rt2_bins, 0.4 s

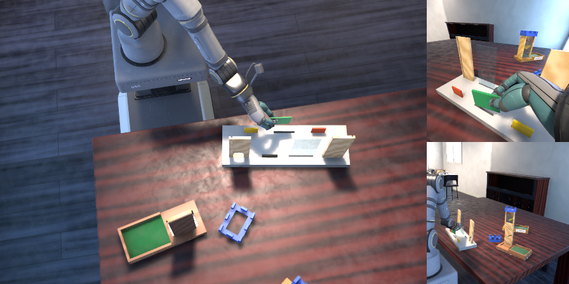R 384 357 99, 4 67 -74, 100 -4 2, 0, tips 13 33 105, 18 45 105, 4 45 106. Base. Camera 975 129 1398, -39 3 -92, 15 99 -3

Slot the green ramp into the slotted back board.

0 116 102 142 83 130 167 255 128 128 128 128 128 128 128 128 128 128 128 128
